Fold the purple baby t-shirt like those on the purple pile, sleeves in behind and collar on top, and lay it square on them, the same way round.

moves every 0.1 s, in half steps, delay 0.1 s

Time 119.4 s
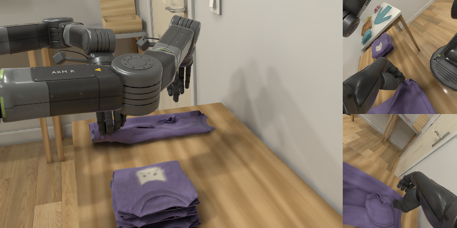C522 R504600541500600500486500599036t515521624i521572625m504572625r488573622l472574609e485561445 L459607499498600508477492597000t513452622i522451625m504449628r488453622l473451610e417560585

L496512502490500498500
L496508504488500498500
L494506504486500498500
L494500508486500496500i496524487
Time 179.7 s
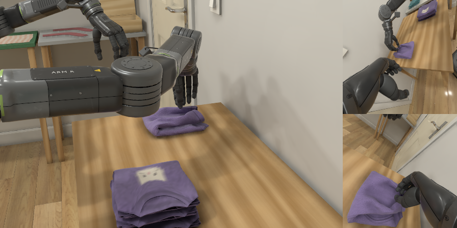C522 R507607542500600500496500600008t515535624i521558625m504558625r488559622l472561610e485562444 L454582585500600500420500560060t515491624i521416626m504416625r488416622l473413609e362554605

R496522498500496500500
R498520498500496500500
R498518498
R498512498
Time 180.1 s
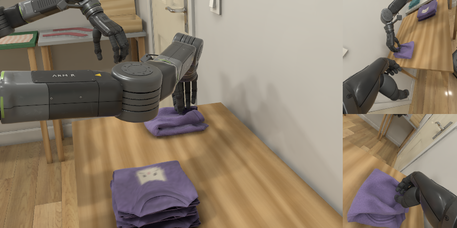C522 R507612542500600500492500600008t515535624i521558625m504558625r488559622l472561610e484565445 L454582585500600500420500560060t515491624i521416626m504416625r488416622l473413609e362554605

hold
hold
hold
R504496498t500494500i500506500m500506500r500506500l500506500
R510496498t500489500i500512500m500512500r500510500l500511500
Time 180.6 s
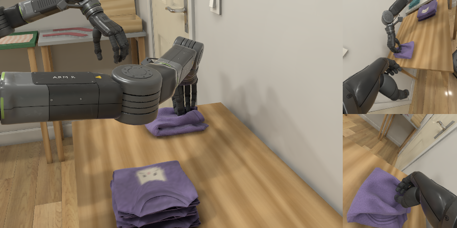C522 R507613542500600500491500600008t515535624i521558625m504558625r488559622l472561610e484566445 L454582585500600500420500560060t515491624i521416626m504416625r488416622l473413609e362554605

R514498500t500484500i500517500m500516500r500512500l501513500
R514498500t500482500i500518500m500517500r500514500l501514500
R512498500t500481500i500518500m500518500r500518500l500519499
R512498498t500481500i500518500m500518500r500516501l500517499
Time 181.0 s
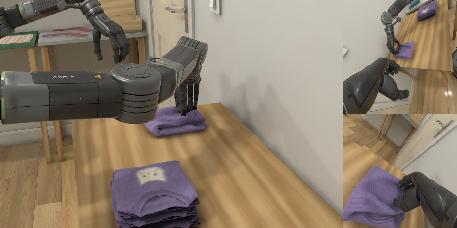C522 R510613542500600500491500600039t515520624i521574625m504574625r488572622l473575610e483566447 L454582585500600500420500560060t515491624i521416626m504416625r488416622l473413609e362554605

R512498498t500481500i500518500m500519500r500519500l500516497
R512498498t500482499i500517500m500518500r500517499l500513495
R514498498t500485499m500515500r500516499l500511495
R514498498i500508499r500510499
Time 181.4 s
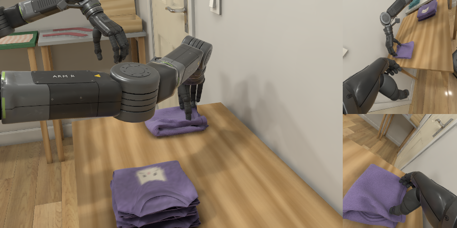C522 R512614542500600500491500600085t515497625i521598626m504597626r488595622l473595607e483566449 L454582585500600500420500560060t515491624i521416626m504416625r488416622l473413609e362554605

R512500498r500507500l499506497
R512500498
R512500498
R512498498
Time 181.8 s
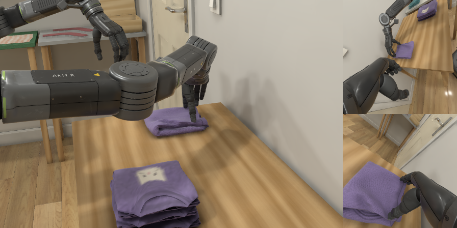C522 R515614542500600500492500600096t515488623i521604625m504606625r487606622l472604603e482566451 L454582585500600500420500560060t515491624i521416626m504416625r488416622l473413609e362554605

hold
R502498498
hold
hold
hold
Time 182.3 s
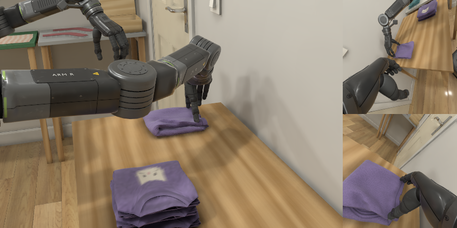C522 R517614543500600500491500600096t515488623i521604625m504606625r487607622l472604602e481566453 L454582585500600500420500560060t515491624i521416626m504416625r488416622l473413609e362554605

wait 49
R498500498
R498502498
R498506498
R500506496
R500506496
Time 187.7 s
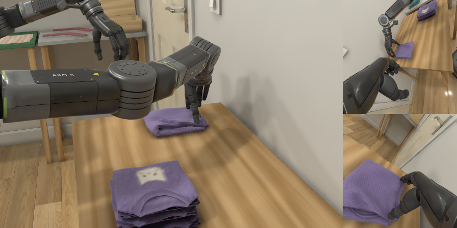C522 R517615543500600500491500600096t515488623i521604625m504606625r487607622l472604602e481566453 L454582585500600500420500560060t515491624i521416626m504416625r488416622l473413609e362554605

R498506498
hold
R498500498
Ri500502499
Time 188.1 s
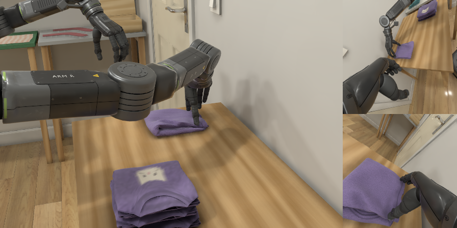C522 R517617543500600500491500600096t515488623i521604625m504606625r487607622l472604602e481567453 L454582585500600500420500560060t515491624i521416626m504416625r488416622l473413609e362554605

hold
Ri500503499
hold
Ri500505498
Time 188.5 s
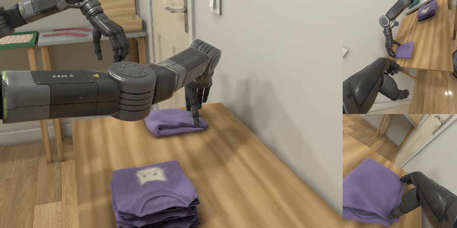C522 R517617543500600500491500600096t515488623i521604625m504606625r487607622l472604602e481567453 L454582585500600500420500560060t515491624i521416626m504416625r488416622l473413609e362554605

Rm501501500
Ri500501500
R498494496i500501500
R498488496
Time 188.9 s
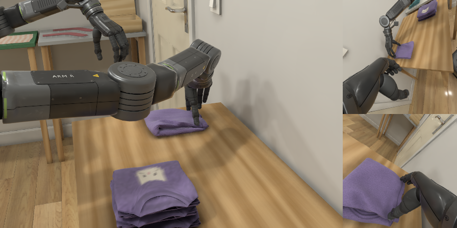C522 R517617543500600500491500600096t515488623i521606624m505607625r487607622l472604602e481567453 L454582585500600500420500560060t515491624i521416626m504416625r488416622l473413609e362554605

R498480498m499499500
R498476498
R498474498
R498472496i500501500
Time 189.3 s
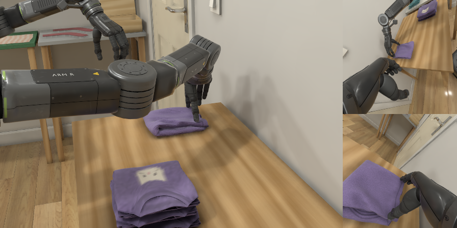C522 R517613543500600500491500600096t515488623i521605624m504606625r487607622l472604602e481566453 L454582585500600499420500560060t515491624i521416626m504416625r488416622l473413609e362554605

R498474496
R498478498
R500484498
hold
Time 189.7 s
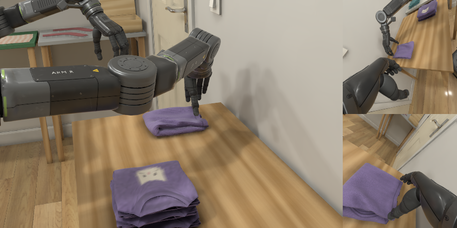C522 R517609543500600500491500600096t515488623i521606624m504606625r487607622l472604602e482564453 L454582585500600500420500560060t515491624i521416626m504416625r488416622l473413609e362554605

hold
hold
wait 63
R494496496500508500500e504492490
R490494494500514500500
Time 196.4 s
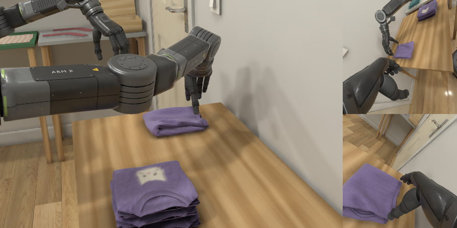C522 R517608543500600500491500600096t515488623i521606624m504606625r487607622l472604602e481563453 L454582585500600500420500560060t515491624i521416626m504416625r488416622l473413609e362554605

R488492494500520500500
R486494494502524500500
R486494494502526500500
R486494494500528500500
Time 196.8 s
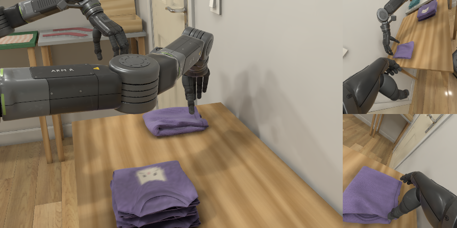C522 R515608542500600500504500600096t515488623i521606624m504606625r487607622l472604602e484562447 L454582585500600499420500560060t515491624i521416626m504416625r488416622l473413609e362554605

R484492494500530500500
R484494494500532500500
R484494492500532500500
R486496492500534500500e504478490
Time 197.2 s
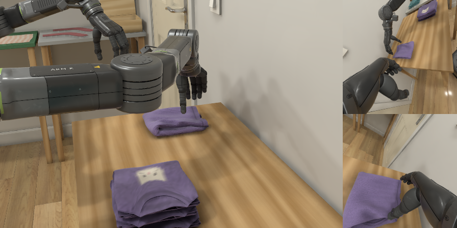C522 R512607541500600500525500597096t515488623i521606624m504606625r487607622l472604602e486559442 L454582585500600499420500560060t515491624i521416626m504416625r488416622l473413609e362554605

R486496494500534500500
R486496494500536500500
R486496494500536500500
R486498494502536500500
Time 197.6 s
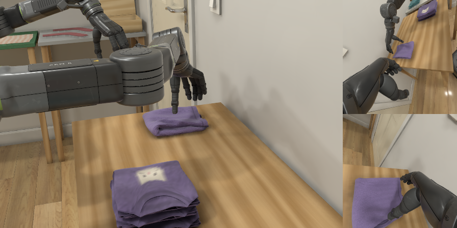C522 R510607540500600500547500588096t515488623i521606624m504606625r487607622l472604602e486556440 L454582585500600499420500560060t515491624i521416626m504416625r488416622l473413609e362554605

R486500494500534500500
R486502494500534500500
R486502496500534500500
R488504496500532500500e493492518
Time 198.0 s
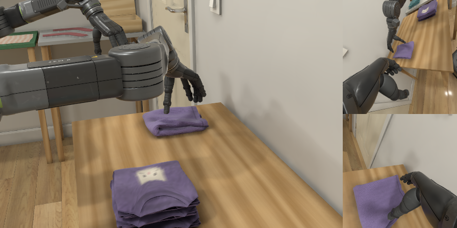C522 R507607539500600500567500574096t515488623i521606624m504606625r487607622l472604602e486554441 L454582585500600500420500560060t515491624i521416626m504416625r488416622l473413609e362554605

R488504496500530500500e493492520
R490506494500528500500e495496520
R490508494500528500500
R492506496500526500500
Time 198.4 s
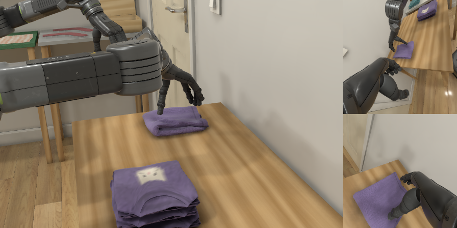C522 R505608539500600500582500558096t515488623i521606624m504606625r487607622l472604602e485553444 L454582585500600500420500560060t515491624i521416626m504416625r488416622l473413609e362554605

R492502496500522500500
R494502496500518500500
hold
R498500498500504498500
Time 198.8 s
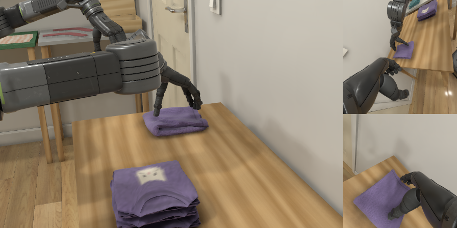C522 R504610538500600500590500544096t515488623i521606624m504606625r487607622l472604602e484553447 L454582585500600500420500560060t515491624i521416626m504416625r488416622l473413609e362554605

hold
hold
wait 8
R498502498
R498506498500502502500
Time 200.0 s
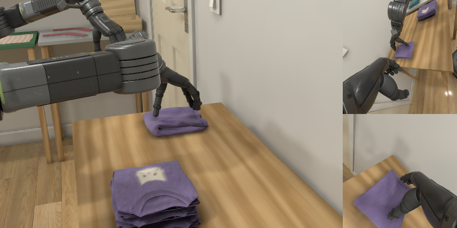C522 R504610538501600500591499542096t515488623i521606624m504606625r487607622l472604602e484553448 L454582585500600500420500560060t515491624i521416626m504416625r488416622l473413609e362554605

R498512498
R500512498500502500500
R500514498
R498514496500502500500
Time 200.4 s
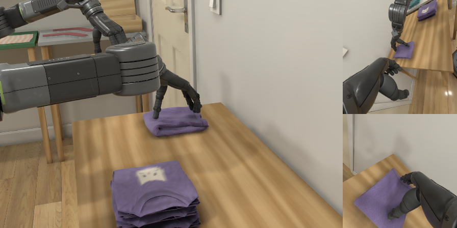C522 R504612538500600500591500541096t515488623i521606624m504606625r487607622l472604602e484555448 L454582585500600500420500560060t515491624i521416626m504416625r488416622l473413609e362554605

R498514496500502500500
R498512498500502500500
R500512498500502500500
R498510498500502500500
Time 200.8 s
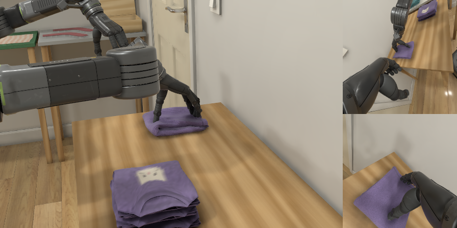C522 R504616538500600500592500540096t515488623i521606624m504606625r487607622l472604602e484556449 L454582585500600500420500560060t515491624i521416626m504416625r488416622l473413609e362554605

hold
R498500498
hold
hold
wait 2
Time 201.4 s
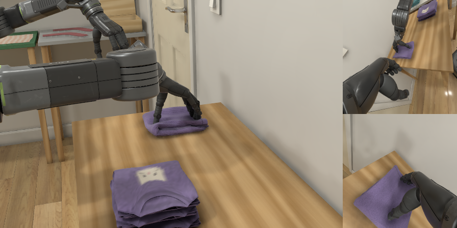C522 R504617538500600500592500539096t515487623i521606624m504606625r487607622l472604602e484557449 L454582585500600500420500560060t515491624i521416626m504416625r488416622l473413609e362554605

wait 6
Rt500499500
hold
hold
Rt501500500
hold
hold
R500500498t500501500
R500502498
hold
hold
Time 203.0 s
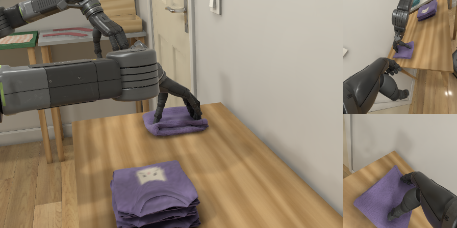C522 R504618538500600500592500539096t515487623i521606624m504606625r487607622l472604602e484558449 L454582585500600500420500560060t515491624i521416626m504416625r488416622l473413609e362554605

Rt501500500
Rt502500500
hold
Rt500501500
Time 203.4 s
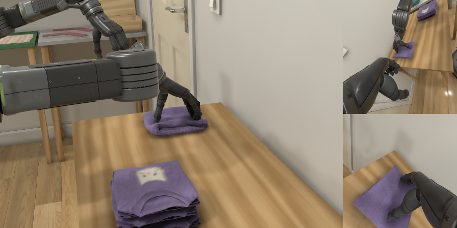C522 R504618538500600500592500539096t516487623i521606624m504606625r487607622l472604602e484558449 L454582585500600500420500560060t515491624i521416626m504416625r488416622l473413609e362554605

Rt499501500
Rt499502500
Rt499502500
R498498496t500502500
R494498494500494500500t501502500
R492498492500490500500t502503501
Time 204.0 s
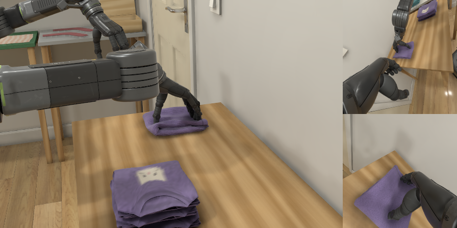C522 R504618538500600500592500539096t515489622i521606624m504606625r487607622l472604602e484558449 L454582585500600499420500560060t515491624i521416626m504416625r488416622l473413609e362554605

R492498492500486500500t502503501e504494486
R490498490500484500500t501504501e504492484
R490498490500484500500t500502500
R488498490502482500500t499500500
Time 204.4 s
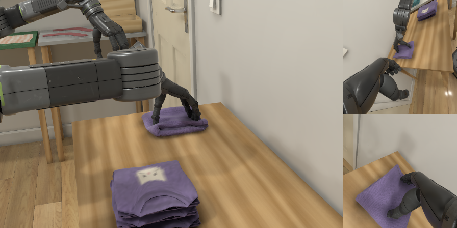C522 R502618537500600500588500547096t518492623i521606624m504606625r487607622l472604602e485557446 L454582585500600499420500560060t515491624i521416626m504416625r488416622l473413609e362554605

R488500488502482500500t499498499
R486498488500480500500
R486498488500480500500t499500500
R488498488500478500500
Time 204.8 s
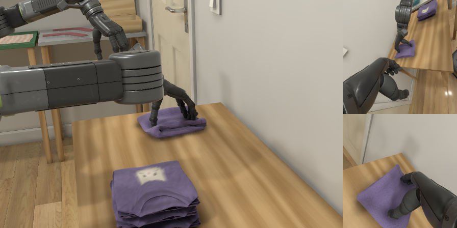C522 R500618535500600500581500558096t518492623i521606624m504606625r487607622l472604602e486557442 L454582585500600499420500560060t515491624i521416626m504416625r488416622l473413609e362554605

R486500488500478500500
R486498488500478500500t499500500
R484498488500476500500
R486498486500476500500
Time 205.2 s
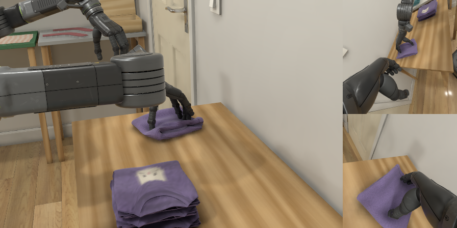C522 R497618533500600500571500570096t517493623i521606624m504606625r487607622l472604602e487557437 L454582585500600499420500560060t515491624i521416626m504416625r488416622l473413609e362554605

R484498486502476500500e505494478
R486498486502476500500
R484498486500474500500t499500500
R486498486500474500500
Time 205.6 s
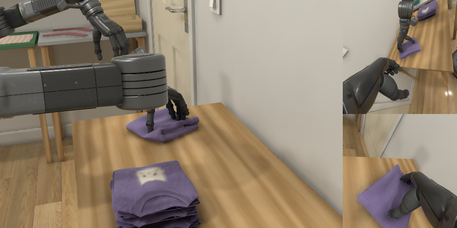C522 R495618531500600500558500581096t517493623i521606624m504606625r487607622l472604602e488556432 L454582585500600499420500560060t515491624i521416626m504416625r488416622l473413609e362554605

R484498486500474500500
R484498484500476500500
R484498486500474500500
R484498486500474502500
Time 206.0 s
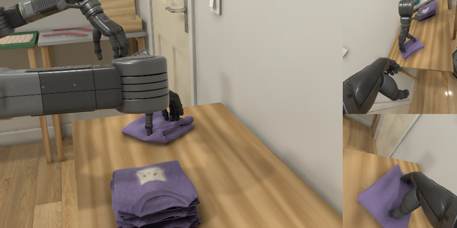C522 R492618528500600500543500590096t516493623i521606624m504606625r487607622l472604602e489556428 L454582585500600499420500560060t515491624i521416626m504416625r488416622l473413609e362554605

R484500486500474502500
R484500484500474500500
R484498484502474500500
R484498486502474500500e500496486
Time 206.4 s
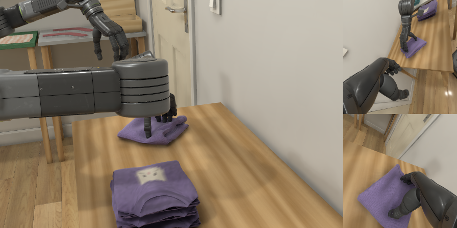C522 R489618526500600500526500597096t516493623i521606624m504606625r487607622l472604602e489556424 L454582585500600499420500560060t515491624i521416626m504416625r488416622l473413609e362554605

R484498486500476500500t500499500
R484498486500476500500
R484498486500476502500
R484500486500476502500
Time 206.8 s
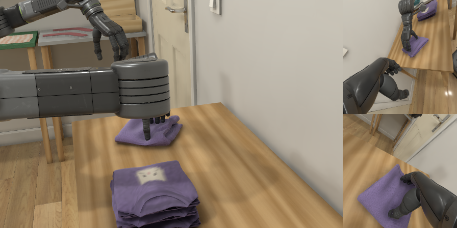C522 R486618523500600500509500600096t516493623i521606624m504606625r487607622l472604602e489556422 L454582585500600499420500560060t515491624i521416626m504416625r488416622l473413609e362554605

R486500486500476500500
R486498486500478500500
R486498488500478500500t500499499
R486498488500478500500
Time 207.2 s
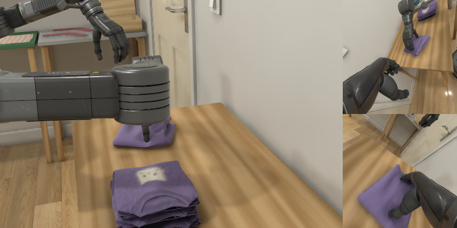C522 R483618521500600500492500600096t516493623i521606624m504606625r487607622l472604602e489557419 L454582585500600499420500560060t515491624i521416626m504416625r488416622l473413609e362554605

R486498488500478500500
R488498488500480500500
R488498490500482500500
R488498490500482500500
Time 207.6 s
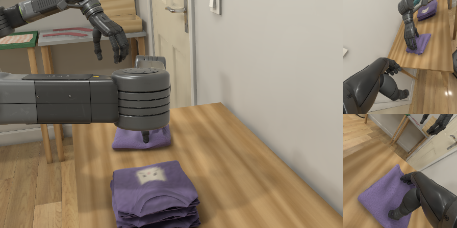C522 R481618519500600500477500597096t516492622i521606624m504606625r487607622l472604602e489559418 L454582585500600499420500560060t515491624i521416626m504416625r488416622l473413609e362554605

R490498490500484500500
R490498490500484502500
R492498490500486502500
R492500492500488500500
